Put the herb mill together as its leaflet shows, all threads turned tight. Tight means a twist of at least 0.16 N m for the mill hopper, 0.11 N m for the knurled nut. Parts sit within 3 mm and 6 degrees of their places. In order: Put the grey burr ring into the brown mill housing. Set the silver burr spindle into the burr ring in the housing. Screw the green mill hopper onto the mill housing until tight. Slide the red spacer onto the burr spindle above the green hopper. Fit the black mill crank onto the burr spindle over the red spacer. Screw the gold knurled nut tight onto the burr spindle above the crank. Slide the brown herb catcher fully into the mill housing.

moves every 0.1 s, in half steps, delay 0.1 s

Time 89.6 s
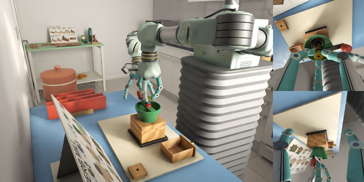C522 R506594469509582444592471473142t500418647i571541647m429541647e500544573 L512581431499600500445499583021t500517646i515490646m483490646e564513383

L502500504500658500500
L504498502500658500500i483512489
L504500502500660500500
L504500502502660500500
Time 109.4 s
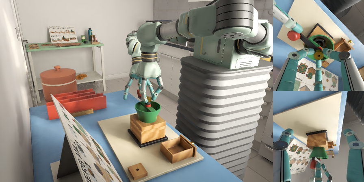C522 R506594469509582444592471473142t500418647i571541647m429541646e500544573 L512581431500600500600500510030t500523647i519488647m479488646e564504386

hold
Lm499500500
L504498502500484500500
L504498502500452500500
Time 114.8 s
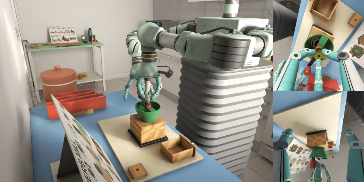C522 R506594469509582444592471473142t500418647i571541647m429541646e500543573 L512581431500600499475499403021t500518646i515491646m483491646e562525382

L502496500500654500500
L502496500500654500500
L502496502500652500500
L502496502500652500500
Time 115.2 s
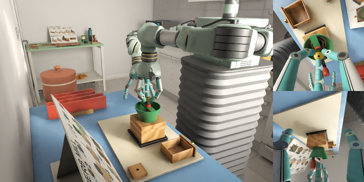C522 R506594469509582444592471473142t500418647i571541647m429541646e500543573 L512581430500600499411500454021t500518646i515491646m483491646e563520382

L502496502500652500500
L502496502500654500500
Rm500500501 L502496502500654500500
L502496502500654500500
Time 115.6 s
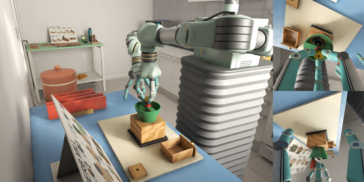C522 R506594469509582444592471473142t500418647i571541647m429541646e500543573 L512581430500600500406500534021t500518646i515491646m483491646e563515382

L502496502500654500500
Rm500499500 L502496502500654500500
L502496502500654500500
L502496502500652500500
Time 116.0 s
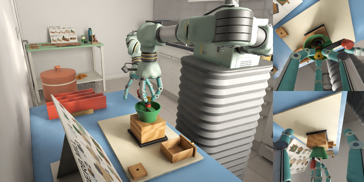C522 R506594469509582444592471473142t500418647i571541647m429541647e500543573 L512581431500600500462500592021t500518646i515491646m483491646e563511383

L502496502500652500500
L502498500500652500500
L502496500500654500500
L504496500500654500500
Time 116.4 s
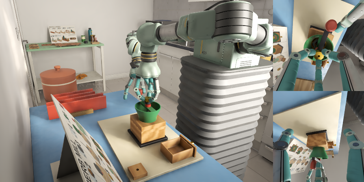C522 R506594469509582444592471473142t500418647i571541647m429541647e500543573 L512581431500600500542500591021t500518646i515491646m483491646e563508385

L504496500500652500500
L504496500500638500500
Rm499499499 L502496500500616500500
L502496502500578500500
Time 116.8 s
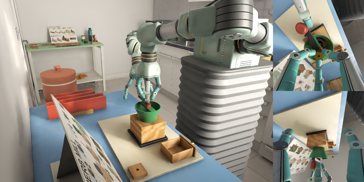C522 R506594469509582444592471473142t500418647i571541647m429541647e500543573 L512581431500600500594500534021t500518646i515491646m483491646e563505385

hold
hold
L502496500500506500500
hold
